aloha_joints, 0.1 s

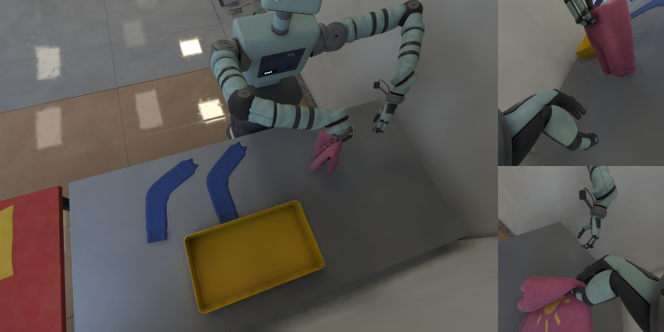R joints 112 33 -83 80 138 -62 -8, 491 103 239, 0 -2 -100, 2 100 -2, 0, tips 14 36 103, 18 48 105, 4 46 104. L joints 57 106 -53 123 109 -45 18, 449 335 172, 0 0 -100, -87 50 0, 37, tips 13 -14 104, 18 -64 105, 3 -64 105. Torso joints 215. Base. Camera 788 -390 998, -36 16 -92, 31 95 4
[0.988, 1.858, -0.929, 2.144, 1.899, -0.792, 0.313, 0.46, 0.013, -0.014, 0.104, 0.018, -0.064, 0.105, 0.003, -0.064, 0.105, 1.952, 0.573, -1.451, 1.396, 2.400, -1.081, -0.141, 0.00, 0.014, 0.036, 0.103, 0.018, 0.048, 0.105, 0.004, 0.046, 0.104, 0.215, 0.000, 0.000, 0.000]

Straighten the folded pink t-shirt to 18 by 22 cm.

[0.988, 1.858, -0.929, 2.144, 1.899, -0.792, 0.314, 0.46, 0.013, -0.015, 0.104, 0.018, -0.063, 0.105, 0.003, -0.064, 0.105, 1.928, 0.664, -1.443, 1.480, 2.400, -1.097, -0.143, 0.00, 0.014, 0.048, 0.098, 0.017, 0.038, 0.101, 0.004, 0.043, 0.102, 0.215, 0.000, 0.000, 0.000]
